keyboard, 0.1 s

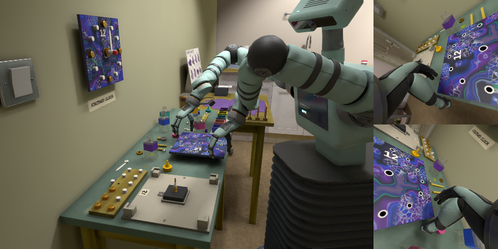R -15 388 1008, 0 100 0, -85 0 -52, 62, tips 13 2 105, 18 77 105, 3 76 105. L 114 387 797, 0 100 0, 85 0 52, 62, tips 13 -2 105, 18 -77 106, 3 -76 105. Base. Camera 430, 0 34 94, 100 1 0

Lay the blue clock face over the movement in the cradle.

R> f5 L> f5
